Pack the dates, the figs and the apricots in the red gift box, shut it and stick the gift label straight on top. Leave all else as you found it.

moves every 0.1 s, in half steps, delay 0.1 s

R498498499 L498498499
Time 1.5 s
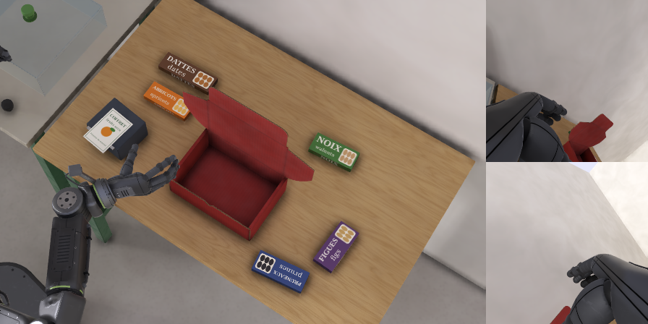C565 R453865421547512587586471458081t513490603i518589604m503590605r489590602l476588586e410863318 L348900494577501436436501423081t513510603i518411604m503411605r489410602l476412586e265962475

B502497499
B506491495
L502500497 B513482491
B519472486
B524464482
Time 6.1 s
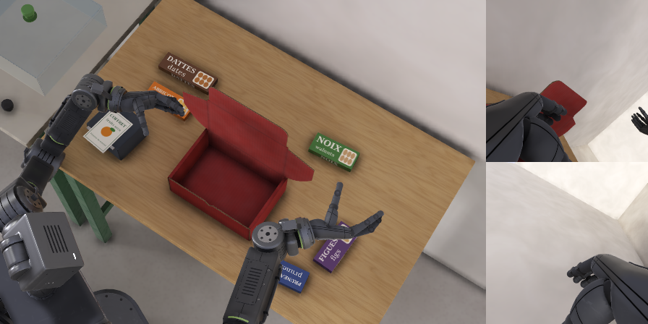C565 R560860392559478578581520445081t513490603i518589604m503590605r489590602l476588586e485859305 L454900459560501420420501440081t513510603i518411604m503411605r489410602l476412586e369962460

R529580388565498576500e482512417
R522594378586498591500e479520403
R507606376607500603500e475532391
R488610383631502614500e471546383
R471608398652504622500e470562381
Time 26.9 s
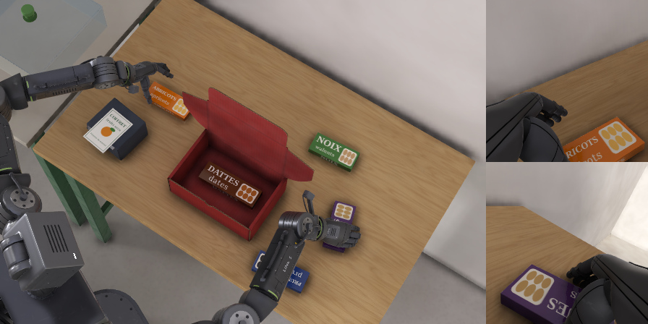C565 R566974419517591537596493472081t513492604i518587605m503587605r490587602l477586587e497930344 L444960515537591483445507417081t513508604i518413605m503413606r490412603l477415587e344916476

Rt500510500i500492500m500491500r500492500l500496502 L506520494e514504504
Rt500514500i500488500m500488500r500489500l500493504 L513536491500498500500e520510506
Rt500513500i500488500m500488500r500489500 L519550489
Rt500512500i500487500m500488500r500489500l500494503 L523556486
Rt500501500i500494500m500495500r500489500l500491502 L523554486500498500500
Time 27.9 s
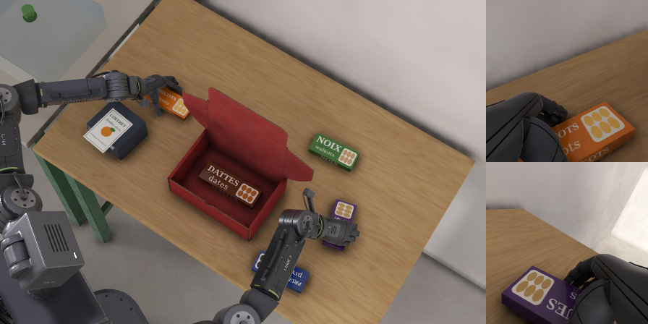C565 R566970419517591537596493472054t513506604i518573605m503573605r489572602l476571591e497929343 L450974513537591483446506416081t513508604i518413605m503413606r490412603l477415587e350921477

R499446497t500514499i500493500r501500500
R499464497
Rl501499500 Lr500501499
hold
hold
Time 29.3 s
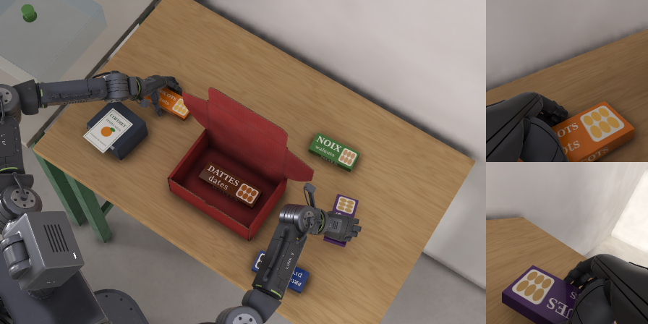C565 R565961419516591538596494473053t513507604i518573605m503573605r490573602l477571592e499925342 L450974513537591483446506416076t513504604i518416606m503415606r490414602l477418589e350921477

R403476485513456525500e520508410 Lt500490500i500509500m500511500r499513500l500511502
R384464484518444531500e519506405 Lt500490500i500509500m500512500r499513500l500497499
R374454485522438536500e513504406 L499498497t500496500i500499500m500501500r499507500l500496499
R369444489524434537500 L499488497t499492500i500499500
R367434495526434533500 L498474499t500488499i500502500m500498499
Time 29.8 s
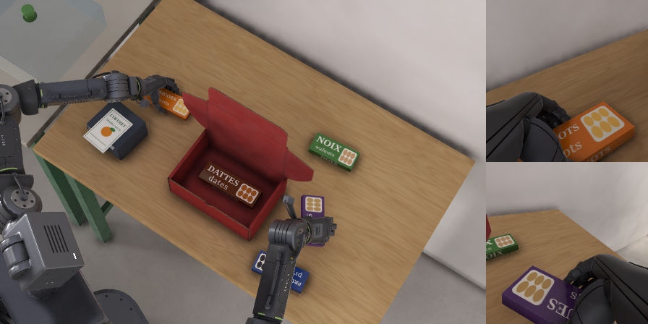C565 R544956417486587548599513505053t512507604i518573605m503573605r490573602l477572591e502927325 L450974513537591483446507416054t513494605i518426606m503427606r490427602l477425592e350921477

R364430505527432525500 L498452499t501488499i500507500r500501500
R362428515526432515500 L498434499r500502500
R361438531523432498500t501514499l500497501 L498434496t501489499i500510500m500504500
R363454550517434480500 L498446496
R375484572510438466500e498500551 L499464497
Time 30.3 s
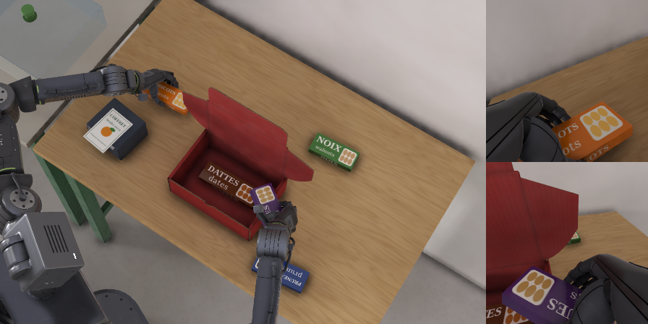C565 R517944420456577547585519550053t512507604i518573605m503573605r490573602l476572592e503929316 L449965513537591483446506416052t513491605i518426606m503426605r489428602l477424591e349919477

R389514590504442457500r500499500l501499500 Lt501488499m500502500
R409546603499448454500
R428574608497454457500
R449592598496464466500
R464600582496472476500
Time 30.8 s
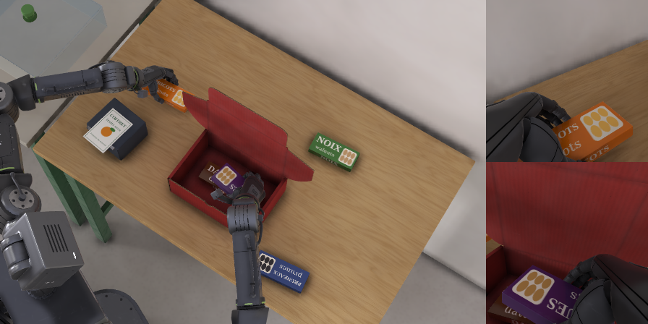C565 R498950438464588532563498578053t513507604i518573605m503573605r490573602l477572592e501930330 L449962513537591483446506416052t513491605i518426606m503427605r489428602l477424591e348918477

R479592555498482484500
R488578530
R494556513
R498538503
hold
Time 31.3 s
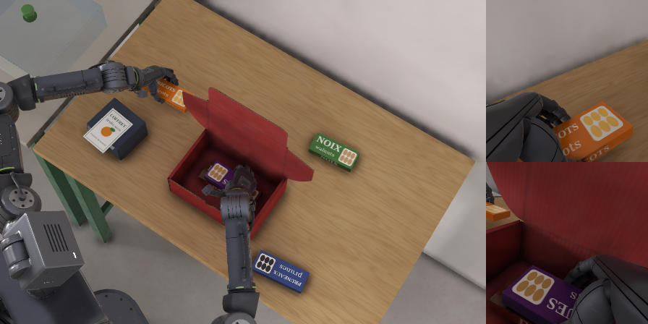C565 R494966448468591527554494584053t513507604i518573605m503573605r490573602l477572592e496937340 L450962513537591483446506416052t513491605i518426606m503427605r489428602l477424591e348918477

hold
hold
hold
R499502497t500507500i500496500m500499500l500499500 L491488485500504500500
R499500497t499500500i499500500m500499500r500499500l499500500 L480476468498508499500
R499498497t500499500i500501500m500501500r500501500l500501500 L467456441493518496500
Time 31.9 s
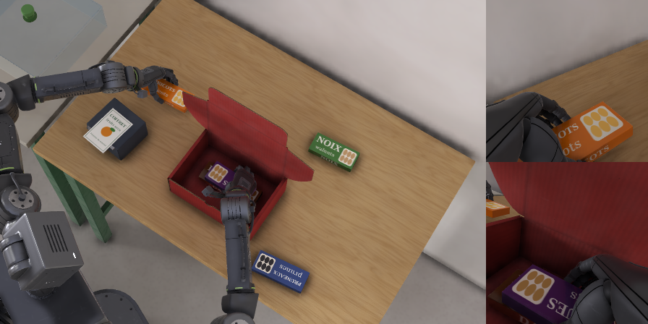C565 R494968448469591528554493584054t513507604i518573605m503573605r490573602l477572592e495938340 L449962513537591483446506416052t513491605i518426606m503427605r489428602l477424591e348918477

R499492497t500499500i500502500m500502500r500502500l501500500 L460438415490528493500
R502474494501502498500t500498500i500503500m500503500r500503500l501502500 L465424389485542490500
R507454485506504499500t500498500i500503500m500503500r500504500e512480489 L477418373482552488500
R521434468514510500500t500491500i500508500m500508500r500509500l499510497e519482460 L501420365480558487500
R537422446526516500500t500487499i500509500m500512500r500510500l499512495e523492427 L530424362480558487500
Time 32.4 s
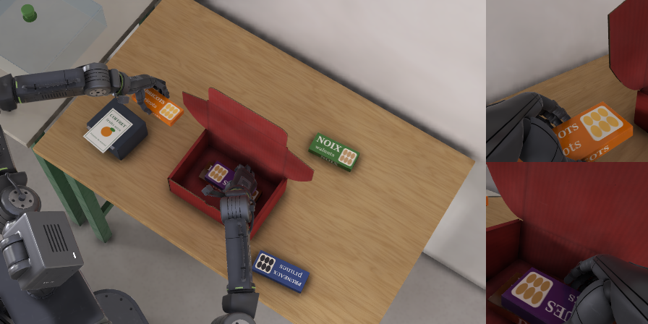C565 R495965447469591528555493583060t513504604i517577605m503576605r490575602l477574591e496937340 L443951496536588469431503428052t513491605i518427606m503427605r489428602l477424591e338911473

R557418420539524502500m500510500r500509500e520510392 L560438363483548489500
R571420398549532505500i500504500r500506500e511524369 L583450368488534492500
R579428385548540510500i500502500l500502499e500528360 L603468374495512497500t502488499i499508500r501502500
R585434376541544514500 L616484382503492502500e627536532
R586442375525548521500 L626504393510472507500
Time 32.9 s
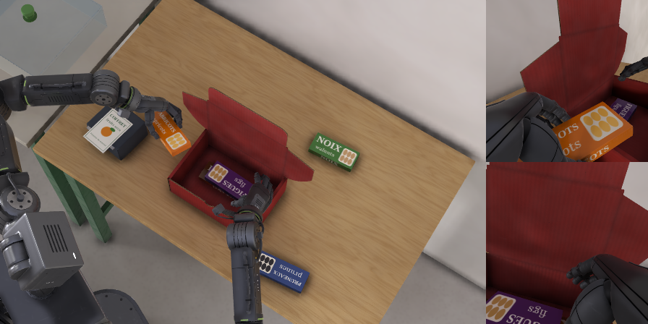C565 R506950434474580554568475569081t513491604i518587605m503587606r490587603l476586587e499938320 L455940470530582451413502450052t513491605i518426606m503427605r489428602l477424591e346914477

R587446373511550524500 L633520405516456508500
R586450377496544524500 L635540416521446509500
R583454387487536520500 L632556428523442508500e698538478
R567464408485524516500 L615574441520448506500e673516469
R549472432486514510500 L591584454517460504500e638494468
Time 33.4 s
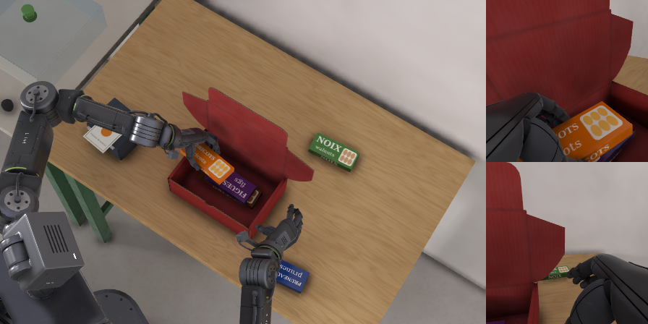C565 R524939410483572567589482542081t513491603i518587605m503587606r490588603l476586586e499935300 L481945453534588468429502430052t514491605i517426606m503427605r490428602l477424591e380922479

R529482459 L559582471512474503500e590490475
L533574486e555498481
R503494492 L514554497504492500500e526508489
L503536499e510508495
hold
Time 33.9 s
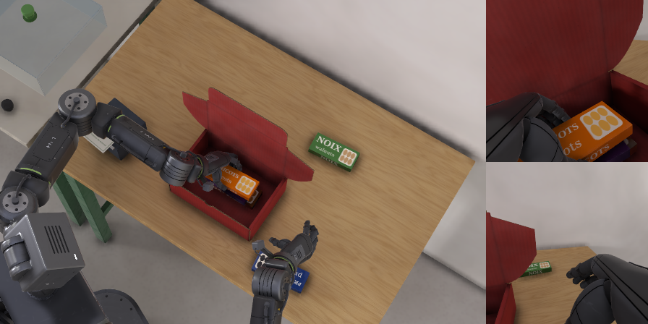C565 R531936402484575564592488538081t513491603i518587605m503587606r490588603l476586586e499931295 L494961448537591481443506418052t514491605i517426606m503427605r490428602l477424591e398922475

L498508499
Lt499488499
hold
hold
hold
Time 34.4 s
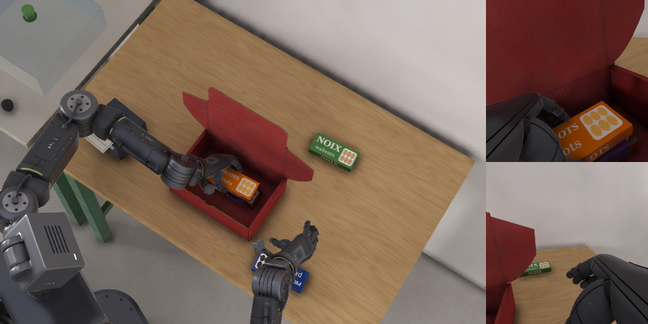C565 R531936401484576563592488538081t513491603i518587605m503587606r490588603l476586586e499931295 L494963448537591482444506418052t513491605i517426606m503427605r490428602l477424591e399923475

L497500501
R496500502 L496500502
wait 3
Lt500491499i500506500
Lt500497500i500502500m500501500r500501500
Lt500501500i500499500m500499500r500499500
Lt500501500i500498500m500498500r500498500l500499499
Lt500502500i500498500m500497500r500497500l500498499
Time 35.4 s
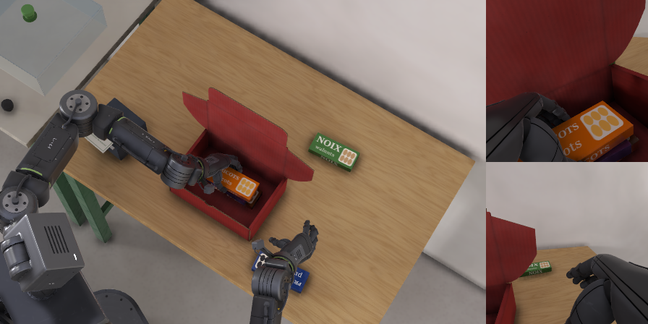C565 R531936402484576563592488538081t513491603i518587605m503587606r490588603l476586586e499931295 L494963448537591482444506418055t514493605i517425606m503426605r490427602l477424591e398923475

Lt500502500i500497500m500497500r500497500l500497499
Lt499507500i500494500m500494500r500494500
Lt499513500i500492500m500490500r500489500l500492497
Lt499513499i500492499m500490500l499490495
Li500493499r500493500l499493497
Li500497499r500496500l499495498
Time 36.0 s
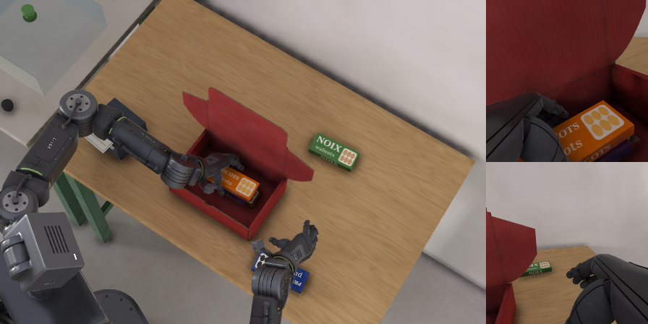C565 R531936402484576563592488538081t513491603i518587605m503587606r490588603l476586586e499931295 L494963448537591482444506418076t513505605i518416606m503416605r490416602l478418589e398923475

hold
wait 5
L497496501
L497490501
L493474503
L485456505498500496500
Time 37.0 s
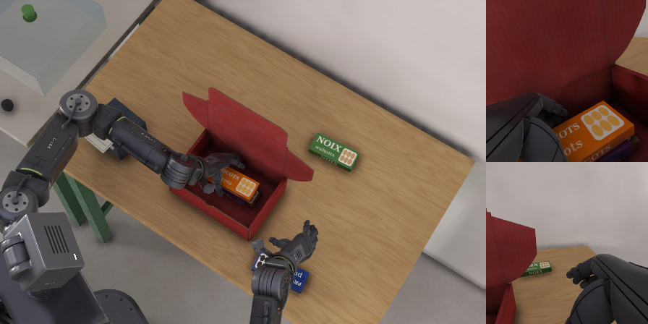C565 R531936402484576563592488538081t513491603i518587605m503587606r490588603l476586586e499931295 L494963448537591482444506418081t513508604i518413605m503413605r490413602l477415587e398923475

L461440513494502491500
L433430523490504486500
L401432539483508479500
L379438551477510476500e325472527
L365450565474510474500
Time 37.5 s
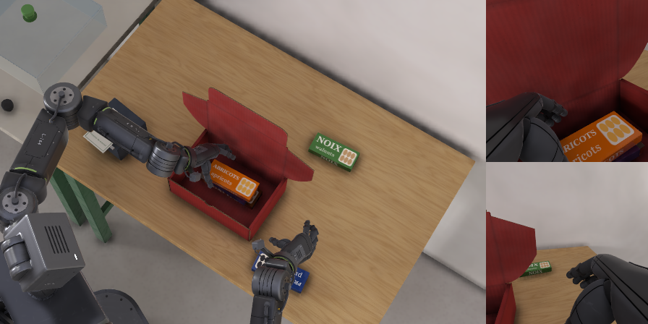C565 R531936402484576563592488538081t513491603i518587605m503587606r490588603l476586586e499931295 L486952451542588477443506418081t513508604i518413605m503413605r490413602l477415587e386919479

L360460576474506474500
L368472591477500476500
L381480604483492482500
L409490619492482490500
L439496632501472498500
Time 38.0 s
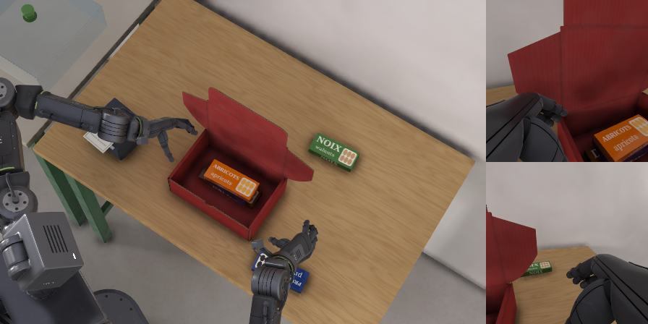C565 R530936402484576563592488538081t513491603i518587605m503587606r490588603l476586586e499931295 L460944466555575463441503419081t513508604i518413605m503413605r490413602l477415587e348913477

L475502634507470504500
L505508629508470505500
L521508604508476505500
L524508577507482504500
R499498497 L518504545
